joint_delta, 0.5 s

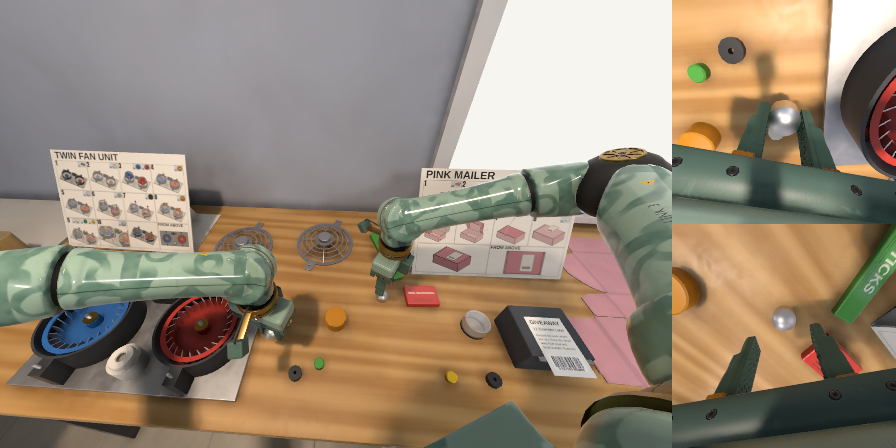R joints 96 53 -115 111 101 -78 46, 426 -259 875, 0 0 -100, 60 -80 0, 54. L joints 93 14 -112 102 104 -80 73, 400 25 871, 1 0 -100, 65 76 0, 30. Torso joints 341. Base. Camera 144 -28 1383, 70 -25 -67, -34 -94 0

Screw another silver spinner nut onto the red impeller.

L610493474535591529999470 B500500500
